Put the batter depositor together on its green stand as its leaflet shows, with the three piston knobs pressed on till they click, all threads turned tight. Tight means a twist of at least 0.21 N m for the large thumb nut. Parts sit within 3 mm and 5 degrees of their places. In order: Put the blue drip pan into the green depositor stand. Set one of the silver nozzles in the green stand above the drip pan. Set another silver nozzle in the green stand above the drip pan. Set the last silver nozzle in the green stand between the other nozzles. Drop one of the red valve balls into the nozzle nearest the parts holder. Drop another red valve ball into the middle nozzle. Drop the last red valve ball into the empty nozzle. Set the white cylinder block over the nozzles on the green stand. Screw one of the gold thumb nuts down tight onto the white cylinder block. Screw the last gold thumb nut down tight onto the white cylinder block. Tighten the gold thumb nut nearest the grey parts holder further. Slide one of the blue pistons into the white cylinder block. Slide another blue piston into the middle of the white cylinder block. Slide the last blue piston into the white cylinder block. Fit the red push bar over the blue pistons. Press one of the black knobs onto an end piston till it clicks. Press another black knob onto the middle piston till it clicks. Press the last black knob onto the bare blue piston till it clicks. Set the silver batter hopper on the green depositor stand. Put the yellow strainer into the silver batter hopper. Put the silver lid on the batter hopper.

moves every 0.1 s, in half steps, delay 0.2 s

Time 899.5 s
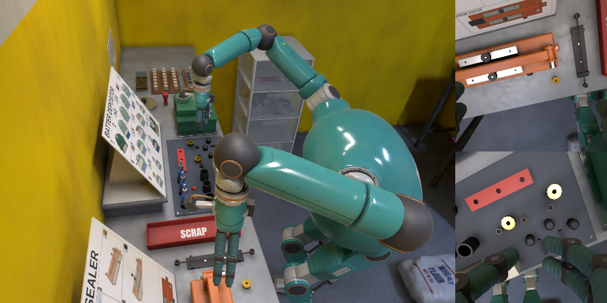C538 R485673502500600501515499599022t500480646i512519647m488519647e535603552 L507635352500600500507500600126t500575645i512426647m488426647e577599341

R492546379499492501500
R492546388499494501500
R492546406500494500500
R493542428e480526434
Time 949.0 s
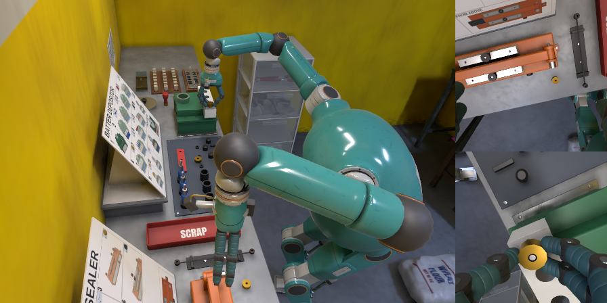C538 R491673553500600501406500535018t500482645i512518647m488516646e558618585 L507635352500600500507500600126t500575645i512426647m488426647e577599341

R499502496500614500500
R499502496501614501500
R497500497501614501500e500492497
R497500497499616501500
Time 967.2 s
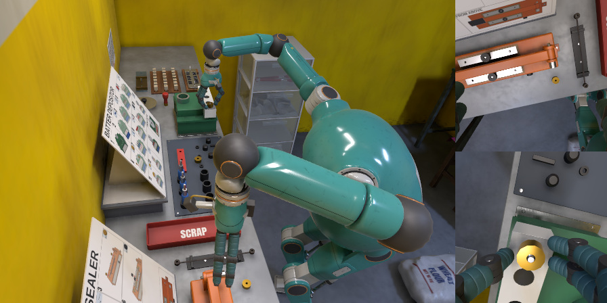C538 R491674553499600500426500433033t500474646i512524646m488525647e558621586 L507635352500600500507500600126t500575645i512426647m488426647e577599341

R499500501500382500500
R499500501500382500500
R499502501500382500500e497504500
R500500500501382499500
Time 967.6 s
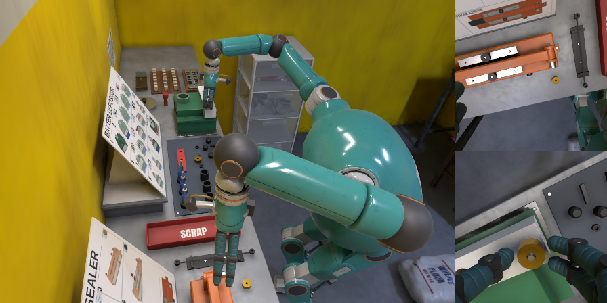C538 R490674553499600500505500400033t500474646i512524646m488525647e558622587 L507635352500600500507500600126t500575645i512426647m488426647e577599341

R499498499500382497500
R499500499499380499500
R499500499499380499500e500500500
R499500499500382500500
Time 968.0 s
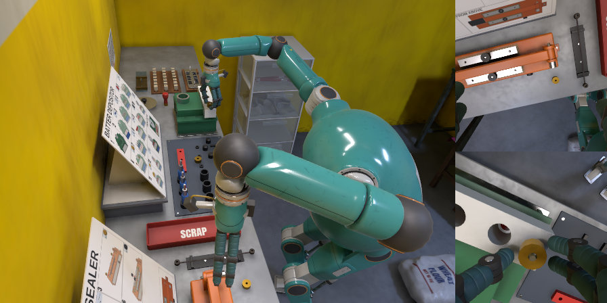C538 R490674553500600499580499441033t500474646i512524646m488525647e557623587 L507635352500600500507500600126t500575645i512426647m488426647e577599341

R499500499500382500500
R500502500500390500500
R500500500500432500500
R499500499500476500500
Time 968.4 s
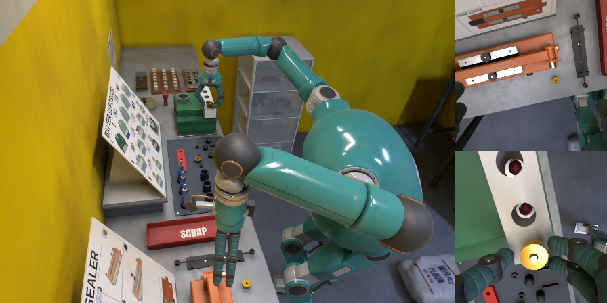C538 R490674553500600499597500522033t500474646i512524646m488525647e557624587 L507636352500600500507500600126t500575645i512426647m488426647e577599341

hold
R500500500
Rt500505500i500497500m500495500
Ri500496500
R500500500500502500500t500505500i500496500m500495500
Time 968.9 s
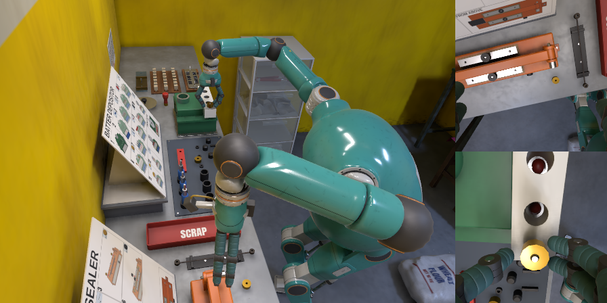C538 R490674553500600500594500533032t500475646i512524646m488524647e557624587 L507635352500600500507500600126t500575645i512426647m488426647e577599341

Rt500505500i500496500m500495500
R500500500500504500500t500505500i500496500m500495500
R500500500500506500500t500505500i500496500m500499500
R500500500500508500500t500503499i500499500m500497499
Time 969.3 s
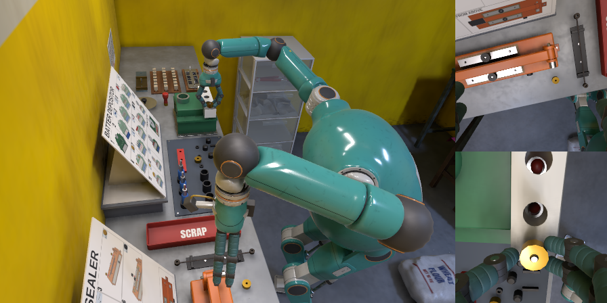C538 R490674553500600500595500532022t500481646i512520646m488519647e557624587 L507635352500600500507500600126t500575645i512426647m488426647e577599341

R500500500500514500500t500507496i500495498m500493497e501494499
R500500500500528500500t500512495i500492497m500489496
R500500500500564500500t500513495i500491497m500489496
R500500500500598500500i500491497
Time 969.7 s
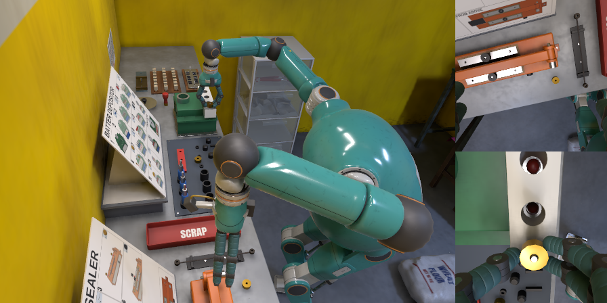C538 R490674553500600500597500523020t500482645i512519646m488518647e557624586 L507636352500600500507500600126t500575645i512426647m488426647e577599341

R500500500500614500500e506492500
R500498500501618501500
R501498499501618501500
R501500499501616501500e506492500
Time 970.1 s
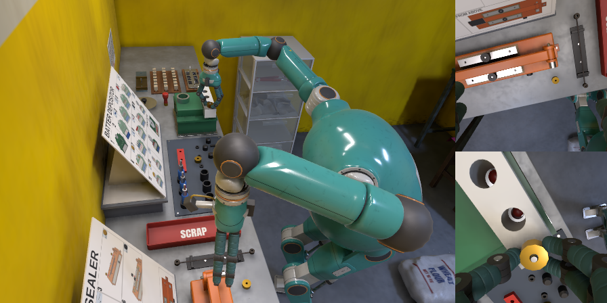C538 R490674553500600499588499453019t500483645i512519646m488517646e557623586 L507635352500600500507500600126t500575645i512426647m488426647e577599341

R501500499500616503500
R501498499500618503500
R500500497500618500500
R500500497500616500500e500492497
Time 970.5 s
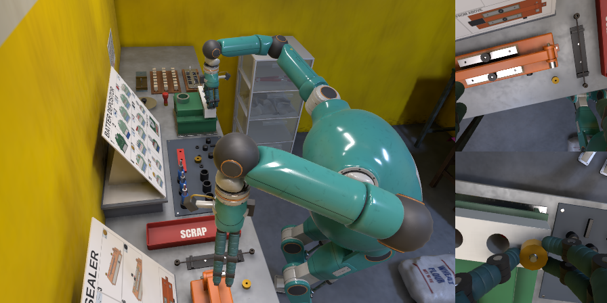C538 R491674553499600500520500402019t500482645i512518646m488517646e558622587 L507635352500600500507500600126t500575645i512426647m488426647e577599341

R500498497500616500500
R500498497501618501500
R499500496501618501500
R497498497500618503500e499490496
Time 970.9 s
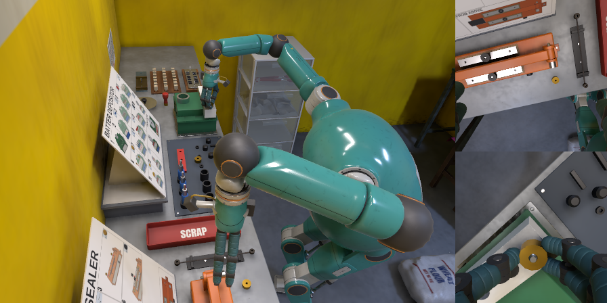C538 R491674553500600500438500422019t500482645i512518646m488517646e558621586 L507635352500600500507500600126t500575645i512426647m488426647e577599341

R497498497500618503500
R497498497501616501500
R497500497500616500500
R497500497500618503500e499490496
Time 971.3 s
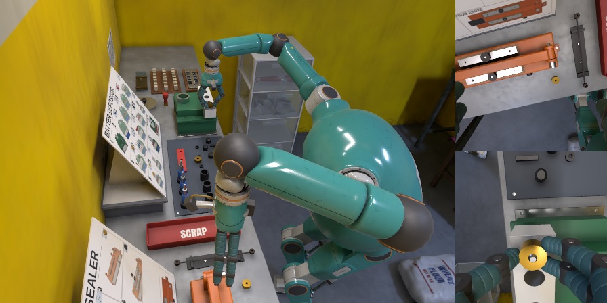C538 R491674553500600501400500498019t500482645i512518646m488517646e558620586 L507635352500600500507500600126t500575645i512426647m488426647e577599341

R496498498500618503500
R496498498501618501500
R496500498501618501500
R496500498501616501500e497490494
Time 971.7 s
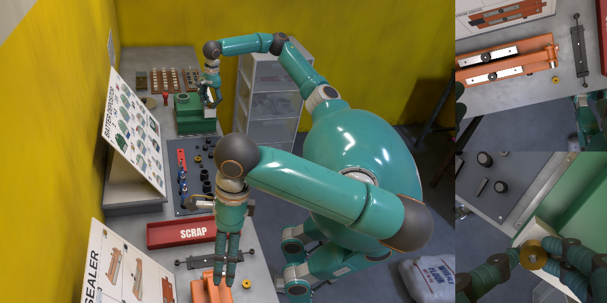C538 R491674552501600500435500576019t500482645i512518646m488517646e558618585 L507635352500600500507500600126t500575645i512426647m488426647e577599341

R497498500501616501500
R497498500501618501500
R496500501501618501500
R497500500500608500500e502490496
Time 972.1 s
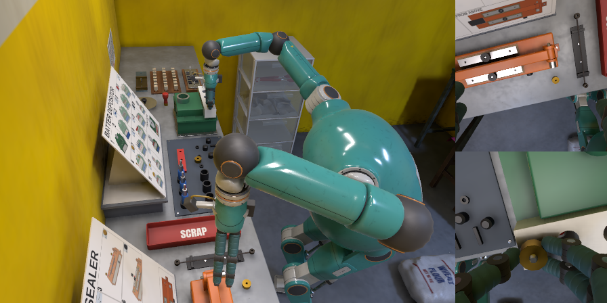C538 R491674552501600500517500599019t500482645i512518646m488517646e558617585 L507636352500600500507500600126t500575645i512426647m488426647e577599341

R497498500500568500500
R499498501500526500500
hold
hold
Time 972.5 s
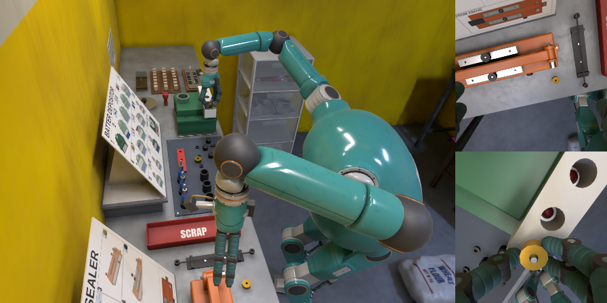C538 R490674552501600500572500570018t500483645i512519646m488517646e558616584 L507635352500600500507500600126t500575645i512426647m488426647e577599341

R500498500500498500500t500510496i500493498m500493498
R501498499500496500500t500503499i500498499m500498499
R501500499500486500500t500499500i500501500m500501500
R501500499500472500500t500498500i500502500m500502500
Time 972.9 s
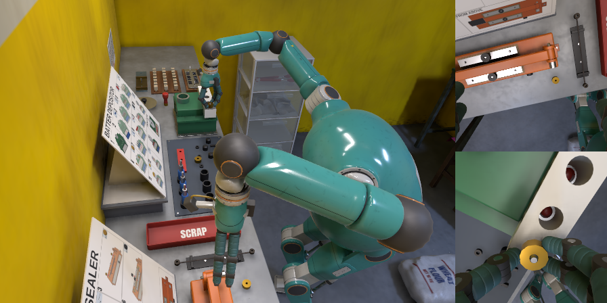C538 R490674552501600499572500570019t500483645i512519646m488518647e558616584 L507635352500600500507500600126t500575645i512426647m488426647e577599341

R500500500500442500500t500497500i500503500m500503500
R500500500500412500500t500496500i500504500m500504500
R501500501500398500500t500494500i500504500m500505500
R503500500500396500500i500502500m500505500e501500501
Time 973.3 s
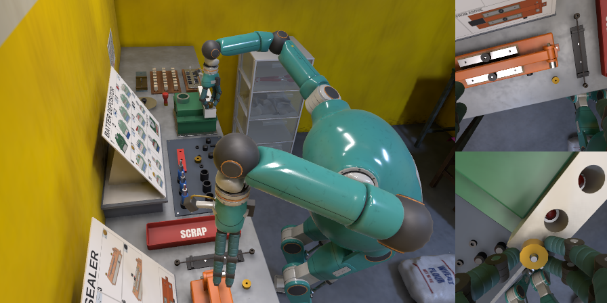C538 R490674552501600500545500589024t500480645i512522646m488520647e558617585 L507635352500600500507500600126t500575645i512426647m488426647e577599341

R503500500499396499500m500502500
R501500499499394499500
R501502501501394499500
R501500501500396500500e501502501
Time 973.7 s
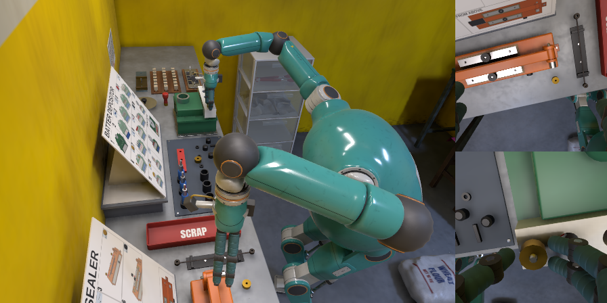C538 R491674552501600500460500592033t500475645i512525646m488525647e558618585 L507635352500600500507500600126t500575645i512426647m488426647e577599341

R501498501500396500500
R501498501500396500500
R500500503499396499500
R500502503499402499500e501502501
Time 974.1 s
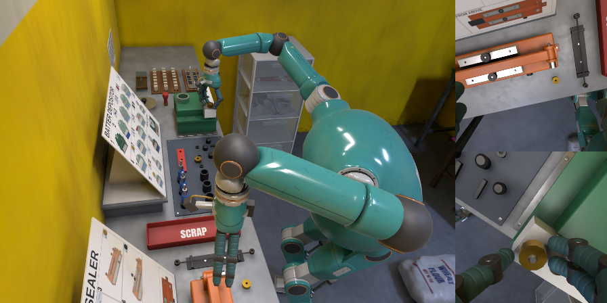C538 R491674552500600501407499537033t500475645i512525646m488525647e558619586 L507635352500600500507500600126t500575645i512426647m488426647e577599341

R500500500500438500500
hold
R500500500
hold
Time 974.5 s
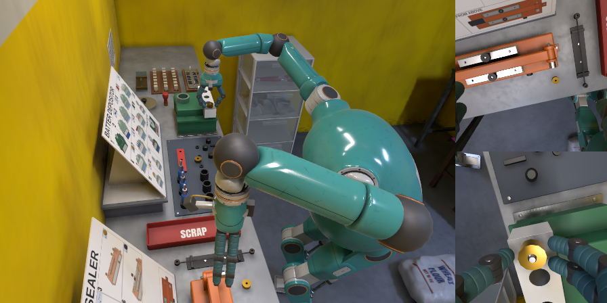C538 R491674553499600501400499491033t500475645i512525646m488525647e559619586 L507635352500600500507500600126t500575645i512426647m488426647e577599341

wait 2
Rt500505500i500495500m500495500
R500500500500502500500
Rt500505500m500495500
R500500500500502500500t500505500i500495500m500495500
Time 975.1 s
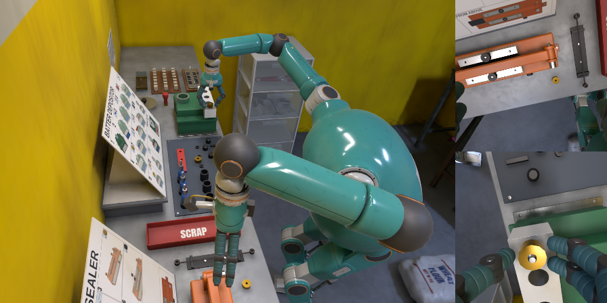C538 R491674553499600501400500492025t500479645i512521646m488521647e559619586 L507635352500600500507500600126t500575645i512426647m488426647e577599341

R500500500500506500500t500505500i500495500m500495500
R500500500500508500500t500500499i500495500m500495500
R500500500500516500500t500502499i500499499m500499499
R500500500500528500500t500507497i500496498m500496498
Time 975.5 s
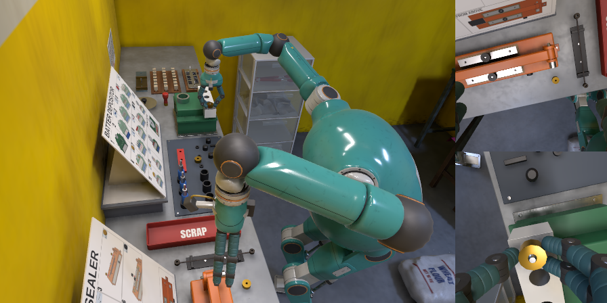C538 R491674553500600501400500495021t500480646i512518647m488518647e559619586 L507635352500600500507500600126t500575645i512426647m488426647e577599341

R500500500500558500500t500513496i500493497m500493497
R499500499500586500500t500515495i500491497m500490497
R499500499500600500500t500513495i500490497e499492496
R499498499501604501500
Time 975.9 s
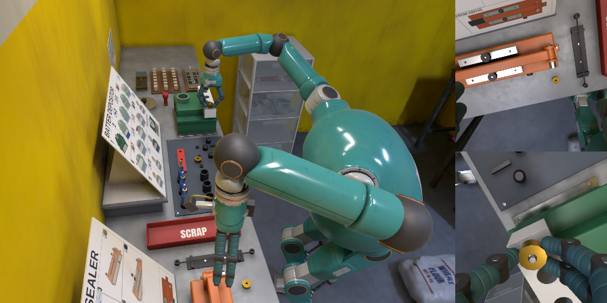C538 R491674553500600501407500536018t500482645i512518646m488517646e558619586 L507635352500600500507500600126t500575645i512426647m488426647e577599341

R499498499501604501500
R499500499500602500500
R497500500500602500500e500492497
R497498500501604501500
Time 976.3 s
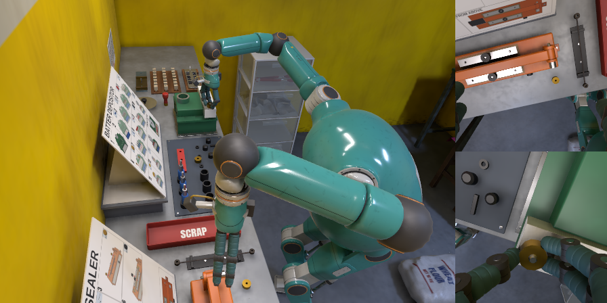C538 R491674552501600500458500591018t500482645i512518646m488517647e558618585 L507635352500600500507500600126t500575645i512426647m488426647e577599341

R499500499501604501500
R500500500500602500500
R499498501500602500500e503490497
R499498501501596501500
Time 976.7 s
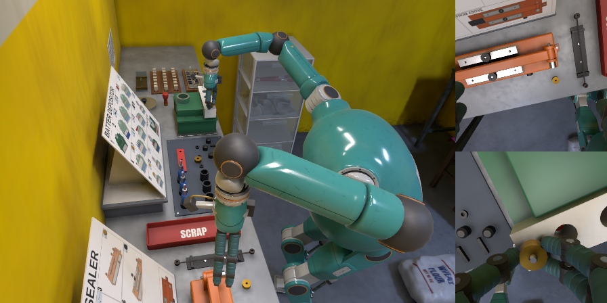C538 R491674552501600500533500594018t500482645i512518646m488517647e558617585 L507635352500600500507500600126t500575645i512426647m488426647e577599341

R500500500501560501500
R500500500500522500500
hold
hold
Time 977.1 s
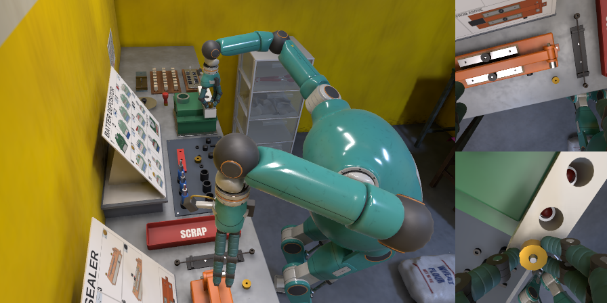C538 R490674553501600500572500570018t500482645i512518646m488517647e558616584 L507635352500600500507500600126t500575645i512426647m488426647e577599341

hold
hold
hold
hold
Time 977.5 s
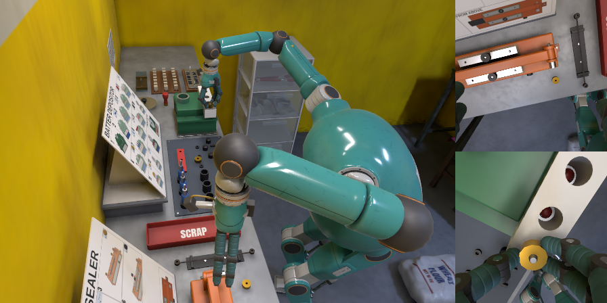C538 R490674552501600500572500570018t500482645i512518646m488517647e558616584 L507635352500600500507500600126t500575645i512426647m488426647e577599341

hold
hold
hold
hold
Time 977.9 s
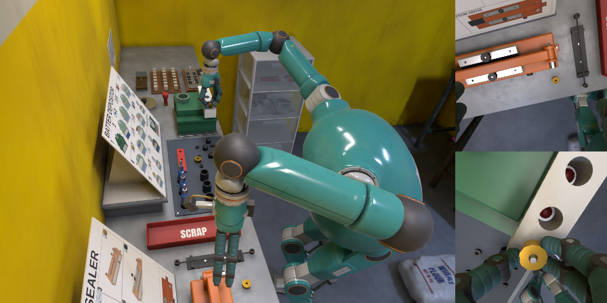C538 R490674552501600500572500570018t500482645i512518646m488517647e558616584 L507635352500600500507500600126t500575645i512426647m488426647e577599341

Rt500509497i500492497m500492497
R500498500t500503499i500497499m500497499
Rt500499500i500501500m500501500
Rt500498500i500502500m500502500
